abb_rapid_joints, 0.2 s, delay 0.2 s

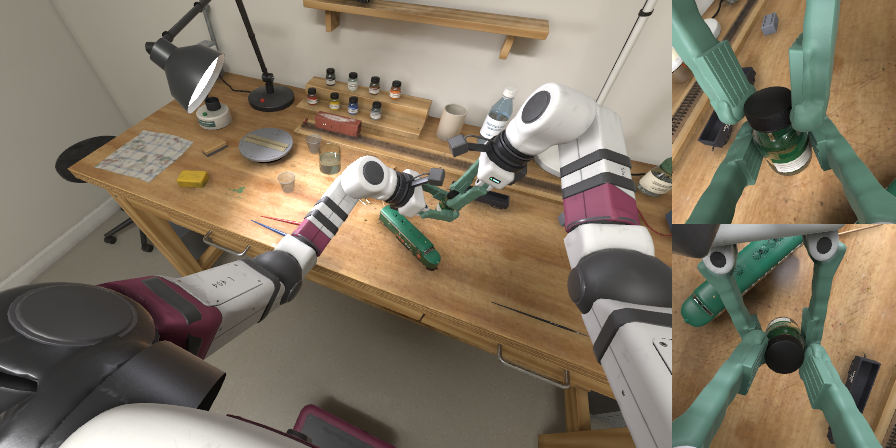R joints 69 9 43 -148 100 -76, 588 -34 1034, 7 31 -95, 100 4 8, 28. L joints 39 4 61 -120 62 -71, 592 -24 992, 42 -78 -46, -90 -41 -14, 30. Torso joints 803. Camera 120 30 1446, 57 25 -78, 40 -92 0
T_ROB_R: MoveAbsJ [68.7,9.3,42.8,-147.8,100.4,-76.3], vmax, fine, tool0;
T_ROB_R: g_MoveTo 27.9;
T_ROB_L: MoveAbsJ [39.3,4.0,61.3,-120.5,62.0,-70.9], vmax, fine, tool0;
T_ROB_L: g_MoveTo 30.0;
Set_torso [803.2];

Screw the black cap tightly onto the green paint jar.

T_ROB_R: MoveAbsJ [71.3,6.6,41.1,-156.0,102.0,-75.4], vmax, fine, tool0;
T_ROB_R: g_MoveTo 0.0;
T_ROB_L: MoveAbsJ [39.4,4.0,61.3,-120.6,62.0,-70.8], vmax, fine, tool0;
T_ROB_L: g_MoveTo 0.1;
